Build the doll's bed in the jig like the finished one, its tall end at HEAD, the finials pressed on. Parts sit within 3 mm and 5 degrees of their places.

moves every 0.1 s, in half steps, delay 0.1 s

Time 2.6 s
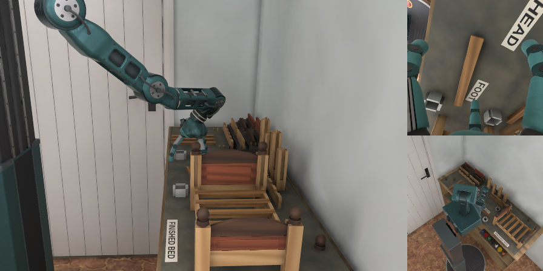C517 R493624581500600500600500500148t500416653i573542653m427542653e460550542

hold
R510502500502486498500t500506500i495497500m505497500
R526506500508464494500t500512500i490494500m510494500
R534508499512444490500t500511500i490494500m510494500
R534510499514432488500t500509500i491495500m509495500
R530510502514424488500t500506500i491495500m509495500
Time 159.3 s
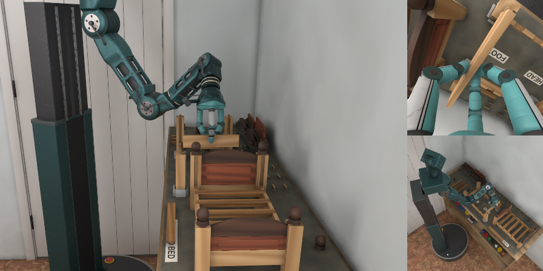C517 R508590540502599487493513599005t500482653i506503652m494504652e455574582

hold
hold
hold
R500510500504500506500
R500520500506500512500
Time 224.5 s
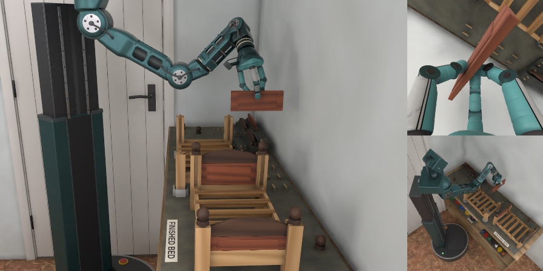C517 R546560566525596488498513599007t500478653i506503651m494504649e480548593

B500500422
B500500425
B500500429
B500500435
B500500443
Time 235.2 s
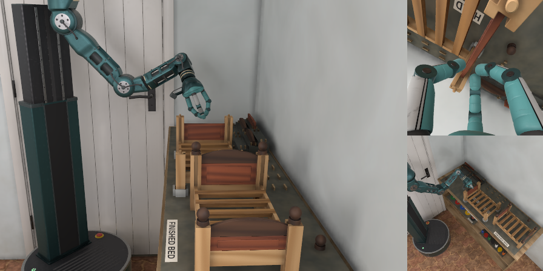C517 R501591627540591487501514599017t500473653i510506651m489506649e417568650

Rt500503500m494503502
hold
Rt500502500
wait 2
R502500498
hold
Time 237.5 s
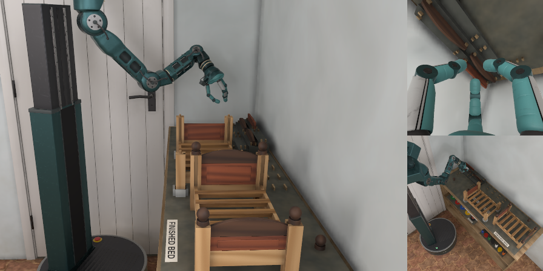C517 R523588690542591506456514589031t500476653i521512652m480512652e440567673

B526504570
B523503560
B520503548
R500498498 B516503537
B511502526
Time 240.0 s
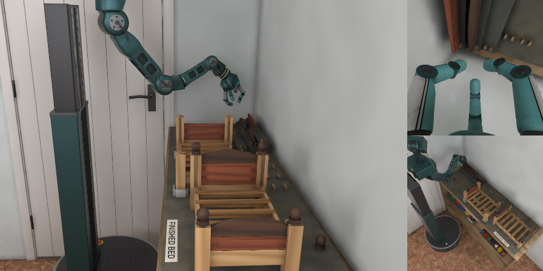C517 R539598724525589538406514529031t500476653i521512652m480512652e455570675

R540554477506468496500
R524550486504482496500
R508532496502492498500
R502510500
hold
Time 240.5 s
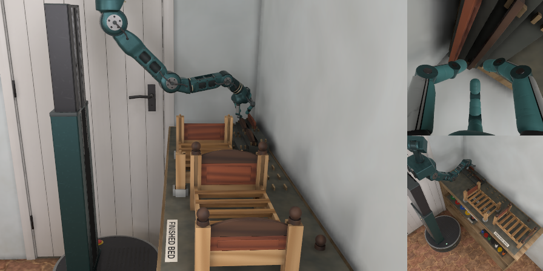C517 R550613718513586549401516498031t500476653i521512652m480512652e462566669

hold
hold
hold
R498518500500498500500
R498536500t500503500i498499500m502499500
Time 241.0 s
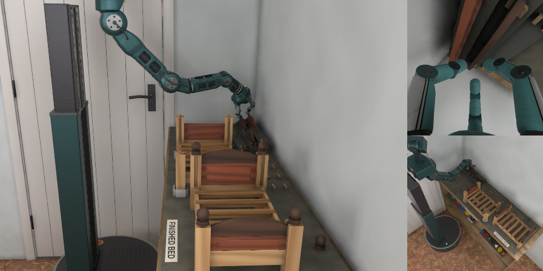C517 R550613719514586549401517498031t500476653i521512652m480512652e462566669

R498542498t500505500i496498500m504498500
R500538498t500505500i496498500
R500530498t500505500i496497500m504498500
R500520500t500505500i496497500m504498500
R500512500498500498500t500505500i496497500m504498500
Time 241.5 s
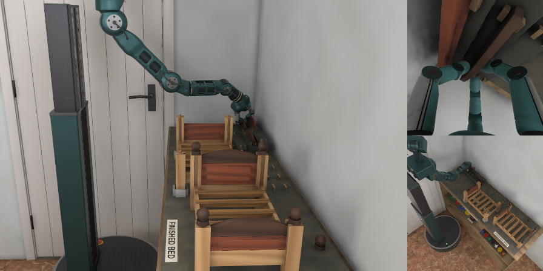C517 R550623718513586549401517498020t500482653i516509653m484509652e463566669

Rt500505500i495497500m504498500
R498500500500500500500t500500499m500500501
Ri495497499m499500500
Rt500500499i494496499
R500500500t500508498i494497497m507496497
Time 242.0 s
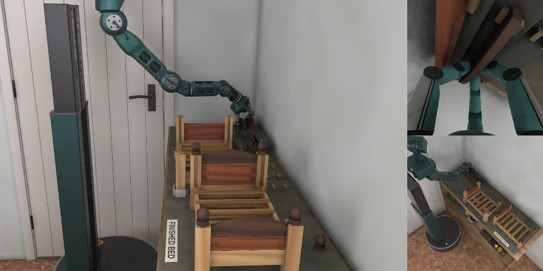C517 R550623718514586548401517497015t500483653i512507653m486508653e463566669

R498500500t500513495i490494493m513493493
Rt500517492i485491489m517490490
R498500500i486491491m512493493
Ri489492493m509494495
Rt500516492i490493493m508494495
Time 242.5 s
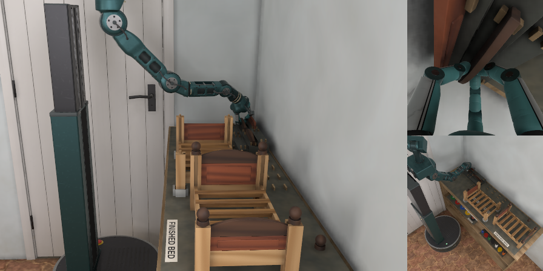C517 R549624718514586548401517497006t500483653i508504651m492505650e462566669

Ri490492493m508494495
Ri491492494m508494495
Ri491492494m507493495
R500498500t500517492i491491494m507493495
R500488500i492491494m507493495e500490500
R500474500i492491493m507493495e500472500
R500460500i492490493m506492495e500460500
R500456500i493490493m506492495e500458500
R498464500t500517491i493490494m506492495e500462500
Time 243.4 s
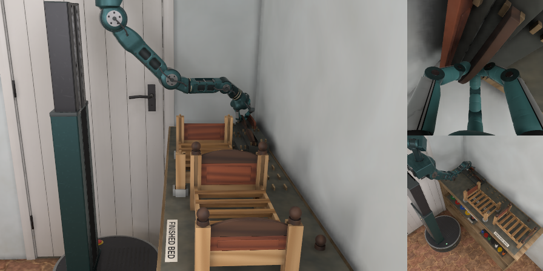C517 R549620718514586548401517497007t500483653i508504651m492505650e462561669

R500478500i493490494m506491495e500476500
R500494500i494489494m505491495
Ri494489494m505491495
Ri494489495m505491496
Rt500518491i494489495m504491496
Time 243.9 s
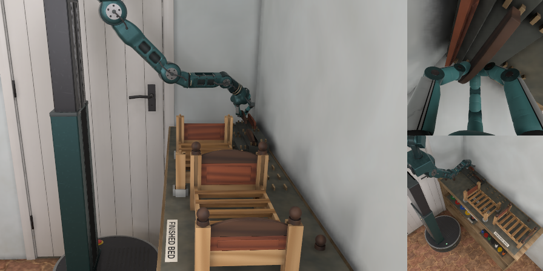C517 R549613718514586548401517497007t500483653i508504651m492505650e462556669

Ri495489495m504491496
R496486494500502500500i495489495m504491496
R494468488500504500500i495489495m504491496
R486454474500512500500i495489495m503491497
R475450456500522502500i495489495m503491497
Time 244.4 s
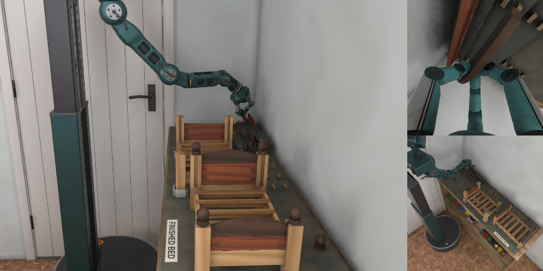C517 R549610717514586548401517499007t500483653i508504651m492505650e461558668

R467448439502530502500i496489495m503490497
R461450425502536502500i496489495m503490496
R455454413502542502500i496489495m503490496
R448456405502546502500i496489495m502490496
R446460401502550504500t500518490i496489495m502490496
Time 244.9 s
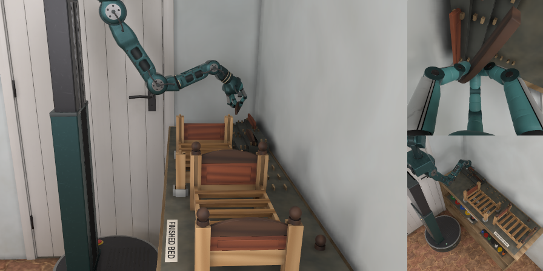C517 R540597700527586543405516528007t500484653i508504651m492505650e447569662

R446464399502550504500i496489495m502490496
R446468397500550504500i496489495m502490496
R444470395500552504500i496489495m502490496
R444474397502552504500i496489496m502490497
R446476395502552504500i496489496m502490497
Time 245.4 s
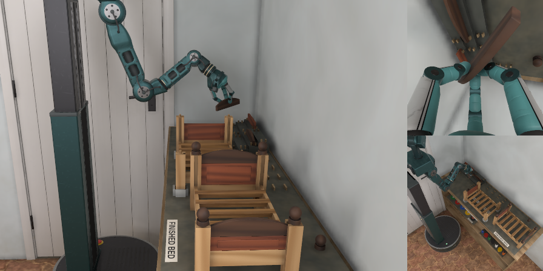C517 R525587672543586528428513568007t500484653i508504651m492505650e434575656

R446478395500552504500i496489496m502490497
R444482395500552504500t500519490i496489495m502490496
R446486395500552504500i496489495m502490497
R446490395500554504500i496489495m502490497
R453494407500548504500i496489495m502490497
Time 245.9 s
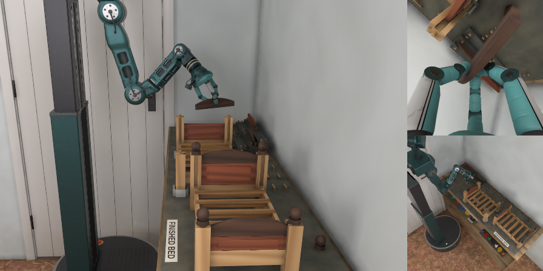C517 R511581643550587507469510594007t500484653i508504651m492505650e427577652

R461498423500538504500i496489495m502490496
R475500450500524502500i496489495m502490496
Ri496489495m502490496
Ri496489495m502490497
R500500500i496489495m502490497
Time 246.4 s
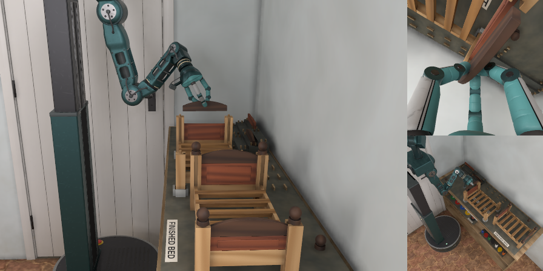C517 R502580625549587494497509600007t500484653i508505651m491505650e426577649

R500500500i496489495m502490497
Ri496489495m502490497
R500508500502502502500i496489495m502490497
R498520498506502504500i496489496m502490497
R498526498506502504500i496489496m502490497
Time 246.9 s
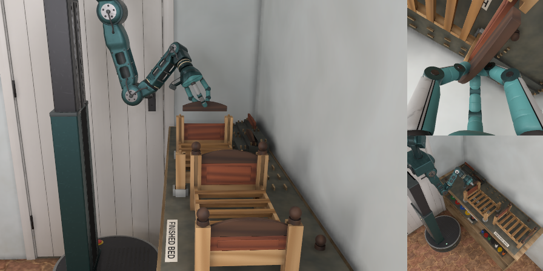C517 R502581625548588494497509600007t500484653i508505651m492505650e426577649

R498522500504500502500i496489496m502490497
R500516500i495489495m502490496
R500512500i496489495m502490496
R502508500i496489495m502490497
R504508502500500498500i496489495m502490497
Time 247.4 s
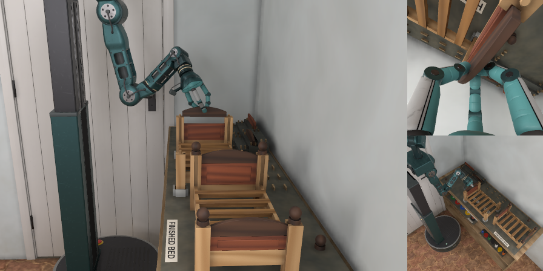C517 R502586625546589496498505600007t500484653i508504651m491505650e423578649

R504510500500500496500i496489495m502490497
R500512500500500492500i496489495m502490497
R496510500i496489495m502490497
R498504500502500496500i496489495m502490497
R500500500i496489495m502490496
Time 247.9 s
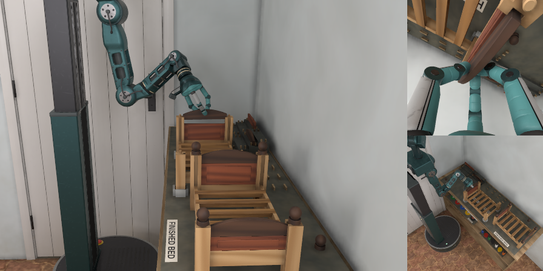C517 R502589625549587496498505600007t500484653i508505651m492505650e419578649

Ri496489495m502490496
Ri496489496m502490497
R500506500498500502500i496489495m502490497
R500518500496500504500i496489495m502490497
R502524500i495489495m502490497
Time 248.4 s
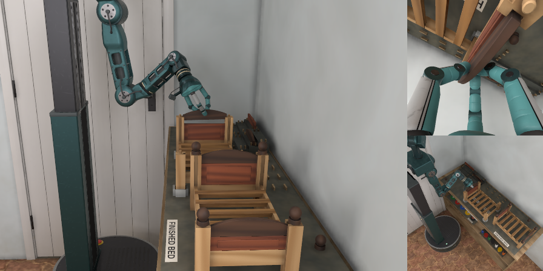C517 R502589625550586497498505600007t500484653i508505651m492505650e419578649

R502522500i496489496m502490497
R500514500i496489496m502490497
Ri496489495m502490496
Ri496489495m502490496
Ri496489495m502490496
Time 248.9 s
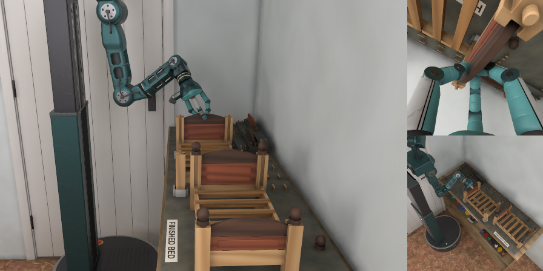C517 R502594625549587496498506600007t500484653i508504651m491505650e417579649

Rt500518491i495492496m503492497
Rt500509496i498495498m501496499
Rt500499500i500500501m500500501
Ri501501500m499501500
Rt500499500i502501500m498501500
Rt500499500i503502500m498501500
Rt500498499i504502500m497502500
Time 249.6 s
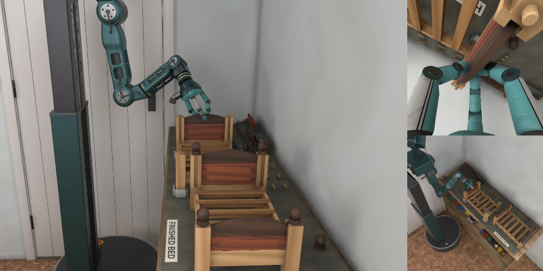C517 R502594626549587496498506600010t500481653i509505651m490506650e417579649

Rt500493499i511507501m491505501
Rt500494499m491505501
R500500500t500497500m493504502
Ri503502501m496502502
R500486500t500501500
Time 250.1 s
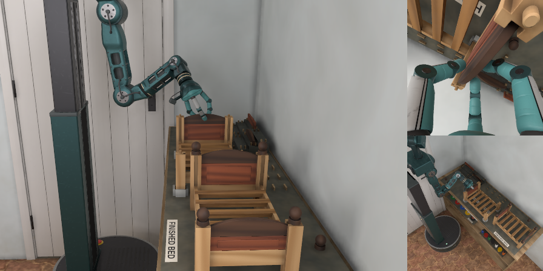C517 R502594625549587496498506600030t500475652i520511652m481511651e417579649

R500466500i501501501m498501501
R504452502500498500500t500497500i503502500m496502500
R506452508498496502500
R518462530494486502500
R537476557490474504500
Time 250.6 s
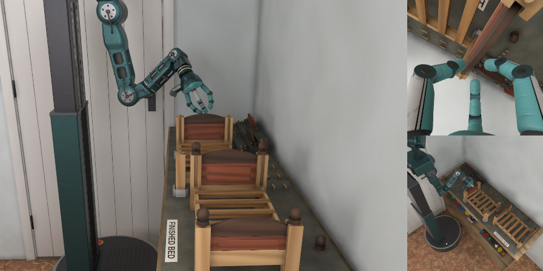C517 R503585626549587496496507600036t500473653i523513652m477513653e423578649

R551486583486462504500
R562490599482456504500
R566494605480452504500
R568496607482452504500
R568500607482452504500
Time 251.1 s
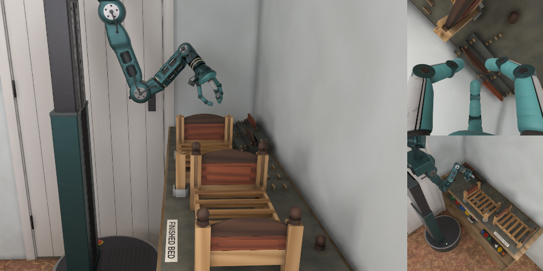C517 R515581646546589499467518592039t500472653i524514652m476514653e433575655

R566502607482450504500
R566502605482450504500
R566504605482452504500
R568506607482452504500
R568508607482450504500
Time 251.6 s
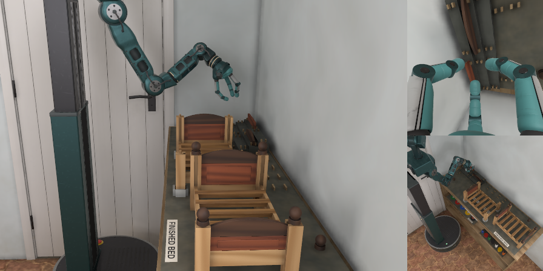C517 R534582678540592502426531560039t500472653i524514652m476514653e446568666

R568510605484450504500
R566512605484452504500
R562514599484456502500
R557516591484458502500
R549520577488464502500
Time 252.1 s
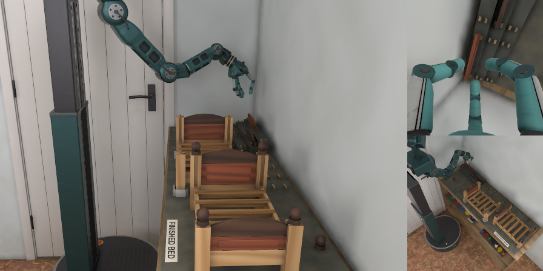C517 R552584706534594503407533516039t500472653i524514652m476514653e460555678

R539522557492472502500
R523518534496482502500
R510508512
R502502500
hold
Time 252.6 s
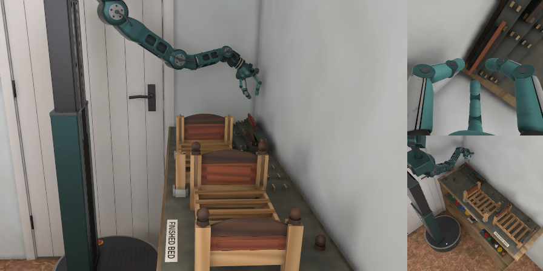C517 R560589720531595502405531492039t500472653i524514652m476514653e468543685

hold
hold
R500502500
R500510500e498510500
R500526500e500526500
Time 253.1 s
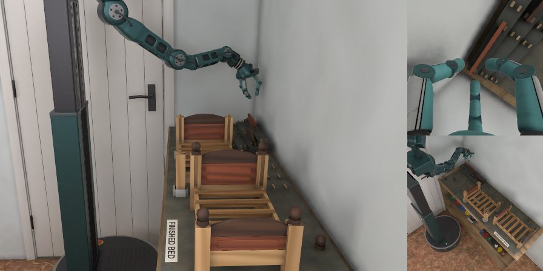C517 R560589720531595503405531493039t500472653i524514652m476514653e468543684

R500540498e500540500
R500548500e498544500
R500554500e498544500
R500550500e500542500
R500542500e500542500
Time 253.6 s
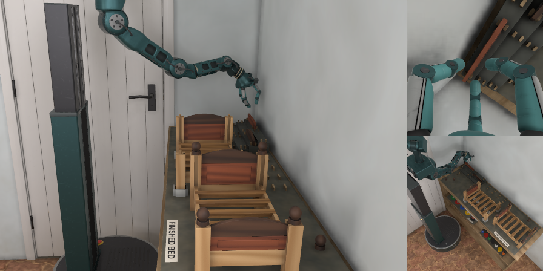C517 R560602720531595503405531493039t500472653i524514652m476514653e468553684

R500540500e500542500
R500540500e500542500
R500536500e500542500
R500524500e500540500
R500510500
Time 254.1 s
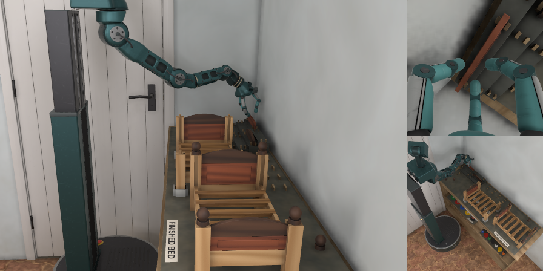C517 R560612720531595503405531493039t500472653i524514652m476514653e468564684

hold
hold
hold
hold
R502518500498500498500
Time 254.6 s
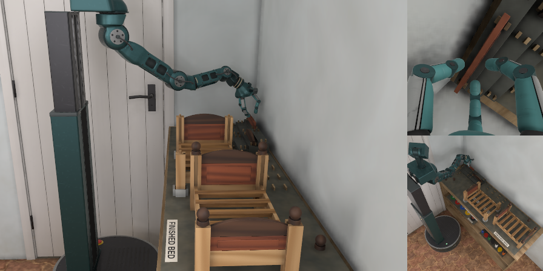C517 R560612720531595503405531493039t500472653i524514652m476514653e468567684

R502534498t500503500i498499500m503498500
R502538498t500505500i496498500m505497500
R502534500t500505500
R500528500t500505500i496498500m505497500
R498520500t500505500i496498500m505497500
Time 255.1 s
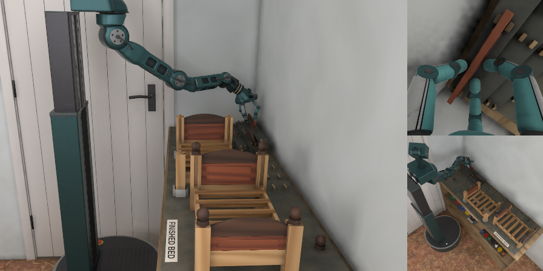C517 R561621720532595502406532492029t500477653i521512652m480511653e468566685

R500510500t500505500i496498500m505497500
Rt500501500i496498500m505497500
Rt500500499i496498500m505497500
Ri496498500m506497499
R498500500i496497500m506496499
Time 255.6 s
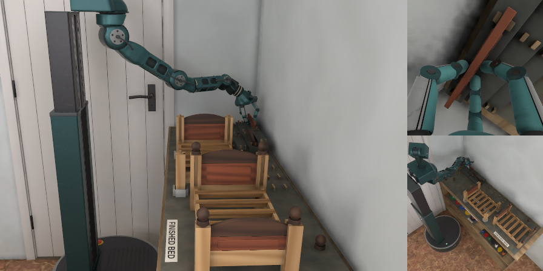C517 R561623720532595502406532492020t500479653i515509653m486508653e468566685

R498500500i495497500m506496499
R496500500i495497500
Ri495497500m506496499
Ri495497500m506496499
Ri494497499
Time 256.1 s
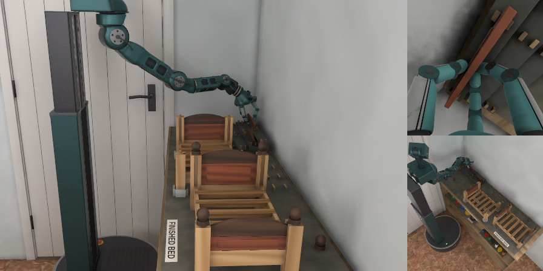C517 R560623720532595502406532492013t500477653i510506653m491505654e468567685

Rt500504499i496498498m505497497
Rt500509496i490494493m511494492
Rt500514494i485491489m516491488
Rt500516493i484491489m517490488
R498496500
R494482498
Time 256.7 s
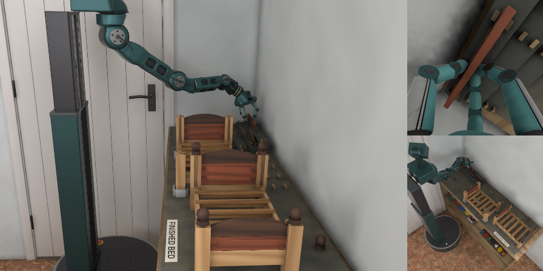C517 R560623720532595502406532492007t500478653i506504652m494503652e468567685

R484470498
R464466499
R446470495
R456462493500502500500
R476452488500504500500
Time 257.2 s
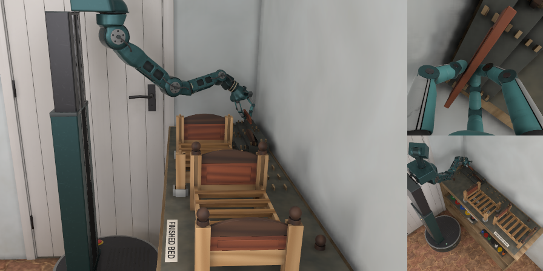C517 R553616719532595502406532492007t500478653i506504652m494503652e461575683

R485436468500508500500
R485426438500516502500
R481426414502522504500
R476432398502526504500
R474442388502528504500
